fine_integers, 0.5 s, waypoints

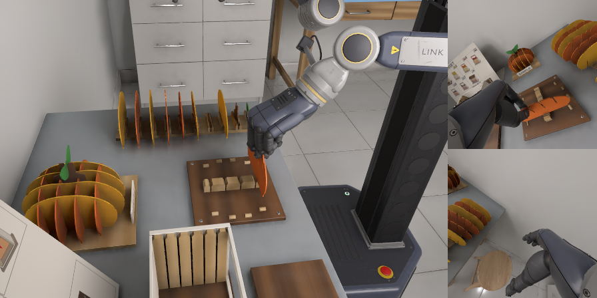R 501 -137 252, 0 0 -100, 100 0 0, 96, tips 15 -12 123, 21 106 124, 4 106 125, -13 107 122, -28 104 102. L 403 340 111, 8 -4 -100, -98 -20 -7, 0, tips 15 -39 124, 17 -51 125, 6 -45 64, -10 -42 57, -22 -41 52. Base. Camera 530 898 539, -8 -80 -60, -100 8 3
50066,-13739,25175,-22213,-22210,39,9600,1495,-1205,12306,2111,10565,12424,395,10632,12532,-1254,10668,12163,-2815,10435,10223,40340,34033,11091,-24191,19714,-1363,0,1537,-3859,12434,1696,-5084,12542,625,-4487,6402,-1028,-4198,5700,-2178,-4109,5203,0,0,0

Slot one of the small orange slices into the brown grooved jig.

50070,-13733,25181,-22212,-22210,26,9600,1492,-1200,12307,2112,10562,12425,393,10631,12533,-1256,10666,12164,-2816,10434,10224,40376,34060,9792,-24157,19835,-1214,0,1700,-4718,12152,1760,-4547,12320,625,-4489,6393,-1038,-4219,5669,-2131,-4068,5232,-4,0,-3
